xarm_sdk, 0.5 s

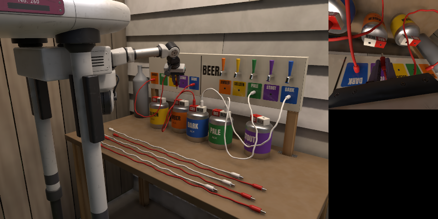R 898 197 299, 47 24 -85, -45 89 1, 14. Base. Camera -215 -724 539, 71 65 -27, 67 -74 -1
arm.set_servo_cartesian([897.6, 196.6, 298.7, 179.6, 31.9, -153.4])
arm.set_gripper_position(110)
base.move(0.0, 0.0, 0.0)

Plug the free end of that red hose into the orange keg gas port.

arm.set_servo_cartesian([925.0, 204.3, 248.1, 180.0, 34.2, -154.1])
arm.set_gripper_position(0)
base.move(-0.1, 0.0, 0.0)
